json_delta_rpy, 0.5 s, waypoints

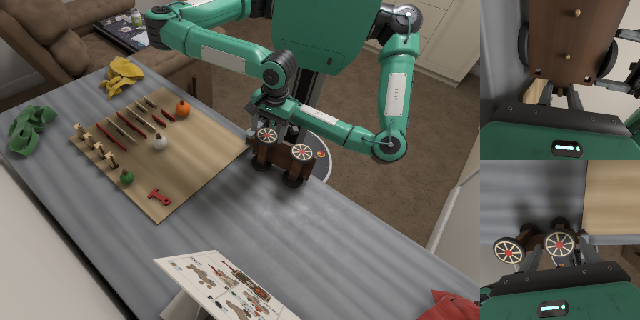R 545 -40 146, 0 1 -100, -21 -98 -1, 76. L 516 -96 67, 96 -27 0, 0 -1 100, 28. Camera 1125 46 724, -61 -17 -78, -34 94 6

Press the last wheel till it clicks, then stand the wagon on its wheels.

{"right": {"position": {"x": 0.2, "y": -0.1, "z": -9.0}, "grip": 0.33}, "left": {"position": {"x": 0.2, "y": 0.0, "z": 0.2}, "rotation": {"roll": 0.5, "pitch": -0.2, "yaw": 0.0}, "grip": 0.00}}
